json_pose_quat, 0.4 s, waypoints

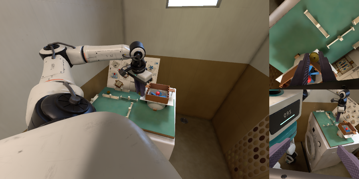R 334 -118 442, -26 77 -58, 92 38 8, 128. L 362 492 165, 18 14 -97, -27 96 8, 24. Base. Head 63 36. Camera 110 78 536, 37 72 -58, 89 -46 0
{"right": {"position": [0.334, -0.118, 0.442], "rotation": [0.357, -0.480, -0.749, -0.285], "gripper": 0.128}, "left": {"position": [0.362, 0.492, 0.165], "rotation": [0.097, -0.133, 0.985, 0.056], "gripper": 0.024}, "base": [0.000, 0.000, 0.000], "head": [1.095, 0.623]}

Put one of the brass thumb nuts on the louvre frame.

{"right": {"position": [0.335, -0.118, 0.442]}, "left": {"position": [0.387, 0.514, 0.170], "rotation": [0.139, -0.465, 0.874, 0.028], "gripper": 0.000}, "base": [0.000, 0.000, 0.001]}
